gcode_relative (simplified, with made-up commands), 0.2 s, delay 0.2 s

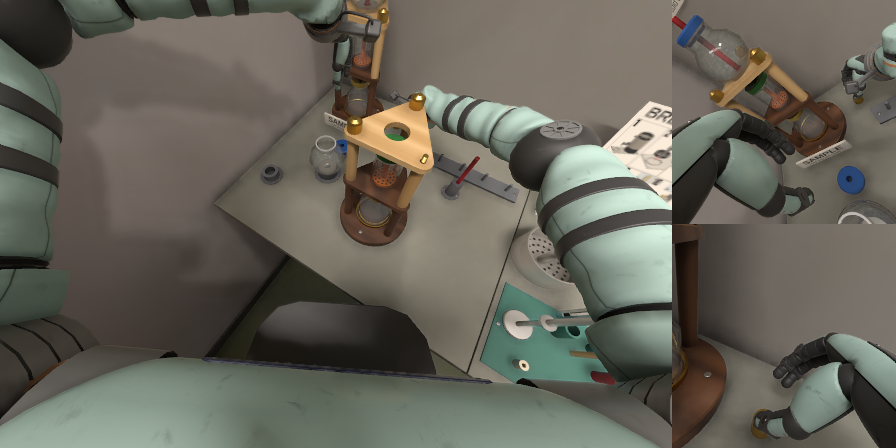R 773 -154 837, 37 37 -86, 84 -52 14, 35, tips 13 16 105, 20 63 105, 6 63 106. L 603 28 1042, 0 0 -100, -99 17 0, 35, tips 13 -15 104, 20 -63 105, 5 -63 105. Base. Head 4 55. Camera 143 4 1321, 43 4 -90, 7 -100 -1

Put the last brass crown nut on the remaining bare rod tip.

T1 G91 G1 X0.1 Y0.8 Z-15.5 A0.0 B0.0 C0.0 S34.8
T2 G91 G1 X0.0 Y0.0 Z0.0 A0.0 B0.0 C0.0 S35.1
